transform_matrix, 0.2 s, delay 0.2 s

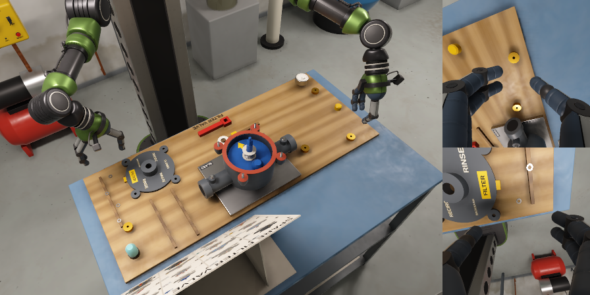R 350 -364 122, -4 -7 -100, -8 -99 7, 92, tips 0 -55 145, 12 54 147, -12 54 147. L 664 359 146, 0 0 -100, 91 -41 0, 36, tips 0 27 146, 12 -26 146, -12 -25 146. Base. Camera 1060 -338 903, -54 28 -79, 52 86 -5
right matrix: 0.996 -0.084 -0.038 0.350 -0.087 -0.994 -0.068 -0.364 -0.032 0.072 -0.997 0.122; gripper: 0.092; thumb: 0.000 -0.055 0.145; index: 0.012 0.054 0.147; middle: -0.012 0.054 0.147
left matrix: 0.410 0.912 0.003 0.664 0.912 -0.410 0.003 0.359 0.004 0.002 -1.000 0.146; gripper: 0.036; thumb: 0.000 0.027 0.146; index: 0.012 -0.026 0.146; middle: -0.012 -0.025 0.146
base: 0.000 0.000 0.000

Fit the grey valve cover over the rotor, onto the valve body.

right matrix: 0.969 0.246 -0.016 0.383 0.245 -0.969 -0.034 -0.305 -0.024 0.029 -0.999 0.100; gripper: 0.068; thumb: 0.000 -0.044 0.146; index: 0.012 0.045 0.147; middle: -0.012 0.045 0.147
left matrix: 0.410 0.912 0.003 0.664 0.912 -0.410 0.002 0.359 0.003 0.002 -1.000 0.146; thumb: 0.000 0.027 0.145; middle: -0.012 -0.026 0.147
